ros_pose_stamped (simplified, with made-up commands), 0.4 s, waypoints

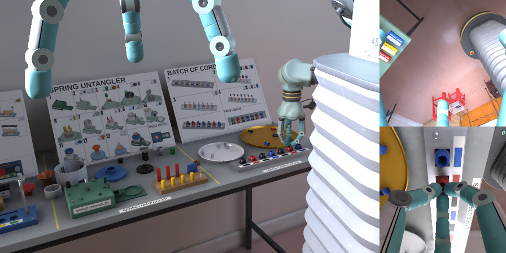R 47 -532 51, 0 1 -100, 24 97 1, 5, tips 0 -11 147, 10 5 147, -9 5 148. L 538 260 497, 0 0 -100, 0 -100 0, 142, tips 0 82 147, 71 -41 147, -71 -41 147. Base. Camera 536 581 553, -12 -93 -34, -99 15 -5
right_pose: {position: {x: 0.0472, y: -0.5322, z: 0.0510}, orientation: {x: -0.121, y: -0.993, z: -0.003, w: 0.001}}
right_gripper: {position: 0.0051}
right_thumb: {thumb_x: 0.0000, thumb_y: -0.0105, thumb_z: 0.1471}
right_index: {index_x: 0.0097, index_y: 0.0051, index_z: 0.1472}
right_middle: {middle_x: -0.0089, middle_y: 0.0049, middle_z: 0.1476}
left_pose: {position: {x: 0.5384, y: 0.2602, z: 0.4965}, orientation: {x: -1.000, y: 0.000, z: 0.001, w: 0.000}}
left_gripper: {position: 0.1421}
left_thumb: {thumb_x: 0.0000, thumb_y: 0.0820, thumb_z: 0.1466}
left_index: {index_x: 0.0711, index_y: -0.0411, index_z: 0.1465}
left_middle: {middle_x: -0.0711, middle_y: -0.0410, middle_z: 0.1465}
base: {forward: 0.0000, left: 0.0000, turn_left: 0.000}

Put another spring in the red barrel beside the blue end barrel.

right_pose: {position: {x: 0.0471, y: -0.5329, z: 0.0438}, orientation: {x: -0.121, y: -0.993, z: 0.002, w: -0.001}}
right_gripper: {position: 0.0000}
right_thumb: {thumb_x: 0.0000, thumb_y: -0.0086, thumb_z: 0.1462}
right_index: {index_x: 0.0069, index_y: 0.0040, index_z: 0.1460}
right_middle: {middle_x: -0.0060, middle_y: 0.0033, middle_z: 0.1460}
left_pose: {position: {x: 0.5383, y: 0.2599, z: 0.4966}, orientation: {x: -1.000, y: 0.000, z: 0.001, w: 0.000}}
base: {forward: 0.0000, left: 0.0000, turn_left: 0.001}
